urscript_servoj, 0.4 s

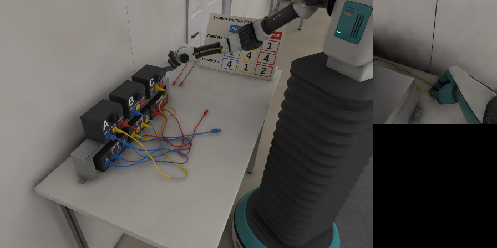R joints 12 45 54 53 -31 32, 463 -632 15, 38 30 -88, 61 -79 0, 0, tips 16 42 124, 17 49 125, 6 43 70, -10 40 62, -21 39 57. Torso joints 452. Base. Camera 895 498 722, -37 -69 -62, -88 47 1
servoj([0.2163, 0.7818, 0.9411, 0.9195, -0.5430, 0.5540])
rq_move(255)
set_thumb([0.016, 0.042, 0.124])
set_index([0.017, 0.049, 0.125])
set_middle([0.006, 0.043, 0.070])
set_ring([-0.010, 0.040, 0.062])
set_little([-0.021, 0.039, 0.057])
set_torso([0.452])
set_base([0.000, 0.000, 0.0000])

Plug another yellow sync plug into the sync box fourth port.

servoj([0.2182, 0.7796, 0.9350, 0.9211, -0.5417, 0.5487])
set_thumb([0.015, 0.050, 0.122])
set_index([0.018, 0.044, 0.123])
set_middle([0.006, 0.044, 0.068])
set_ring([-0.010, 0.041, 0.059])
set_little([-0.021, 0.040, 0.054])
